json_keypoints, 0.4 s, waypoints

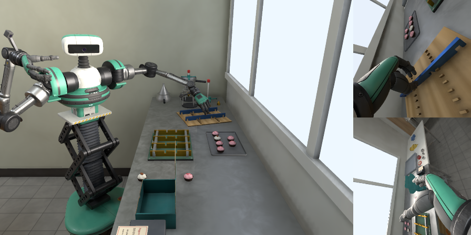R 425 -341 497, 68 73 -4, 66 -63 -40, 96, tips 15 -12 123, 21 106 124, 4 106 125, -13 107 122, -28 104 102. L 475 635 55, 31 30 -90, -85 52 -12, 17, tips 15 -31 124, 24 -63 125, 6 -63 125, -10 -40 66, -22 -39 60. Base. Camera 1518 -777 660, -64 69 -35, 73 68 0
{"right": {"points": [343.9, -429.1, 501.4, 386.7, -304.2, 519.6, 463.7, -377.7, 473.5], "thumb": [14.9, -12.0, 123.1], "index": [21.1, 105.7, 124.2], "middle": [3.9, 106.3, 125.3], "ring": [-12.6, 106.7, 121.6], "little": [-28.1, 104.4, 102.2]}, "left": {"points": [437.8, 599.6, 163.0, 459.4, 644.8, 52.4, 490.4, 625.8, 56.8], "thumb": [14.9, -31.2, 124.2], "index": [23.5, -62.8, 125.0], "middle": [6.0, -62.8, 125.0], "ring": [-9.8, -39.9, 65.8], "little": [-21.6, -39.0, 59.9]}, "base": [0.0, 0.0, 0.000]}

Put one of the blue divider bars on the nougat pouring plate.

{"right": {"points": [343.8, -429.0, 501.4, 386.6, -304.1, 519.6, 463.6, -377.6, 473.6]}, "left": {"points": [438.8, 600.1, 152.6, 460.3, 646.1, 42.3, 491.5, 627.0, 46.6], "thumb": [15.0, -31.0, 124.2], "index": [23.5, -62.2, 125.0], "ring": [-9.9, -39.9, 65.7], "little": [-21.2, -39.5, 59.5]}, "base": [0.1, 0.0, 0.000]}
